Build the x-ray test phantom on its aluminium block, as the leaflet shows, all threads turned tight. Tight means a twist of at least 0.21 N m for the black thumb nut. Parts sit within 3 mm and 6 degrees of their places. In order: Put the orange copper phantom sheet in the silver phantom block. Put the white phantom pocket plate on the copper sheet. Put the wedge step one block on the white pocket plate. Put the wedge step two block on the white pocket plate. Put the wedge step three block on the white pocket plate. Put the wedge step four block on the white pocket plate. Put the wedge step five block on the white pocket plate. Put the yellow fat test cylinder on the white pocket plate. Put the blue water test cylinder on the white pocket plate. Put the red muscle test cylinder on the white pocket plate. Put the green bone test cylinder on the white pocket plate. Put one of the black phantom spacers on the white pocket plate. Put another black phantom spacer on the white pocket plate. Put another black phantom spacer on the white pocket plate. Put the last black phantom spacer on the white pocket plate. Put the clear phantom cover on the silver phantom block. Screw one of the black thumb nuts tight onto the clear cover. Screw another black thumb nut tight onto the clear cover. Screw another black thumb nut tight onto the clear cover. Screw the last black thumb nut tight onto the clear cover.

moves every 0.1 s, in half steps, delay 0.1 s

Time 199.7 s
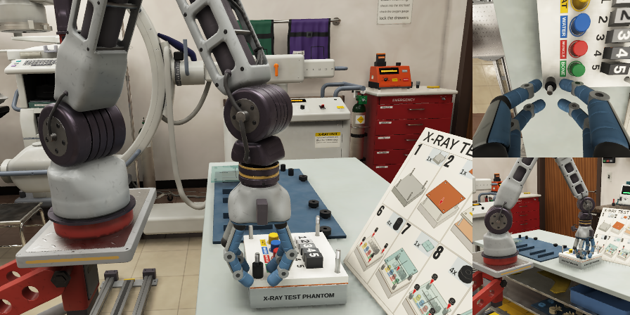C515 R504580382499600500600501502026t519478647i518521647m482519646r482481646e462438412

R507436530500498500500
R515450564m500501500
R524470602500496500500
R531488630500496500500
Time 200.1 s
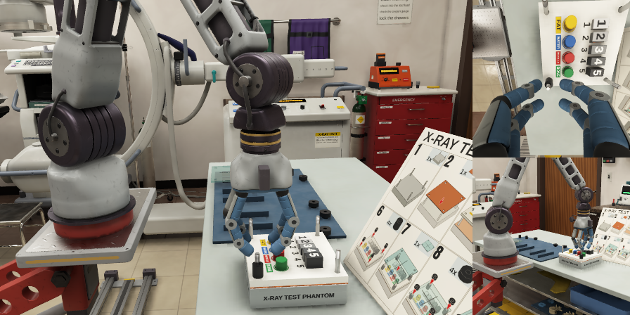C515 R506568388499600500600501503026t519479647i518521647m482520647r482479647e454433420

R534500639502496501500
R534504639502496501500
R534510642503494500500
R534512642
